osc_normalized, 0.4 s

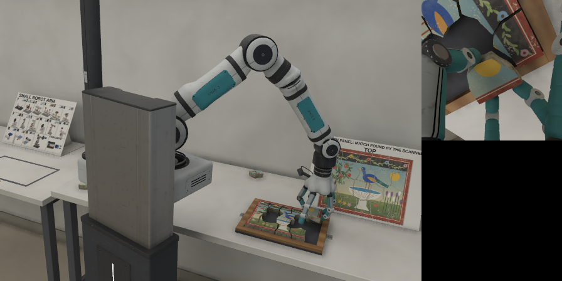R 453 -366 66, 0 1 -100, 26 -97 -1, 52, tips 0 -33 147, 104 -33 137, 20 28 146, -19 28 147, -110 -35 131. Base. Camera -769 -754 746, 77 54 -33, 59 -80 5

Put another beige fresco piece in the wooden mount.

[-0.008, -0.035, -0.038, 0.005, 0.011, -0.026, 0.54, 0.000, 0.000, 0.000, 0.000, 0.000, 0.000, 0.000, 0.000, 0.000, 0.000, 0.000, 0.000, 0.000, 0.000, 0.000, 0.000, 0.000, 0.000]
